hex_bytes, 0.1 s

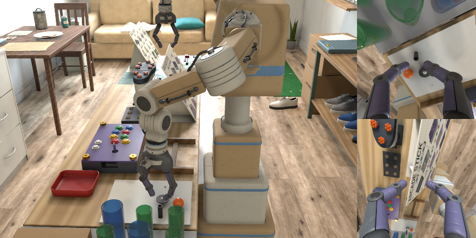R -62 418 1683, 0 100 0, 100 0 9, 38, tips 0 -27 146, 0 27 147. L -70 654 886, -1 100 0, -90 -1 44, 27, tips 0 22 146, 0 -22 146. Base. Camera 749, -1 43 90, 100 2 0

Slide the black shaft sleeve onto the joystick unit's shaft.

800800800800800800B348008008008008008007F47F687A800800800C7B800800800800800800800800800
